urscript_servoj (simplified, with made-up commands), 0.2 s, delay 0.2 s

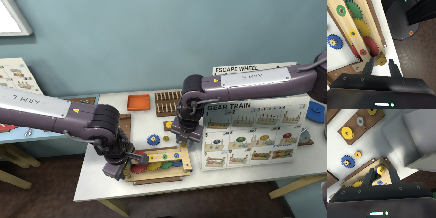R joints 99 33 -115 108 -68 1 14, 430 -126 104, -1 0 -100, -50 -87 0, 42. L joints 109 28 -126 126 -59 -2 -114, 343 110 104, 0 1 -100, -90 43 0, 42. Torso joints 819. Base. Head -6 49. Camera 134 -9 668, 65 -7 -75, -10 -99 0
right: servoj([1.7314, 0.5763, -2.0105, 1.8879, -1.1934, 0.0244, 0.2367])
right: rq_move(157)
left: servoj([1.9033, 0.4969, -2.2039, 2.1998, -1.0291, -0.0299, -1.9884])
left: rq_move(157)
set_torso([0.819])
set_base([0.000, 0.000, 0.0000])
set_head([-0.1011, 0.8503])

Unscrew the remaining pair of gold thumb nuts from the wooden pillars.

right: servoj([1.7113, 0.5625, -2.0190, 1.8742, -1.1837, 0.0085, 0.2360])
right: rq_move(210)
left: servoj([1.8819, 0.4965, -2.2171, 2.1841, -1.0136, -0.0473, -2.0015])
left: rq_move(210)
set_base([0.000, 0.000, -0.0002])
